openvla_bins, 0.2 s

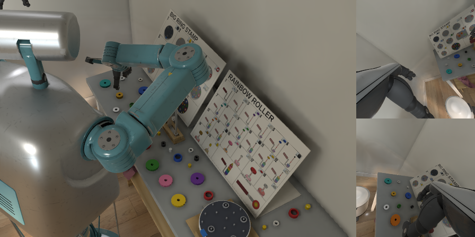R -201 -135 1457, -12 69 72, 31 -66 68, 38, tips 16 8 119, 16 78 111, 6 44 74. L -575 -378 1415, -1 69 72, -58 59 -57, 96, tips 15 12 123, 21 -106 124, 4 -106 125. Base. Camera 1975, 1 -69 -72

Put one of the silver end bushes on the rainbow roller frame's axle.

119 141 159 130 104 117 69 129 133 124 128 126 128 128 128 128 128 128 128 128 128 128 255 128 128 128 128 128 128 128 128 128 128 128 128
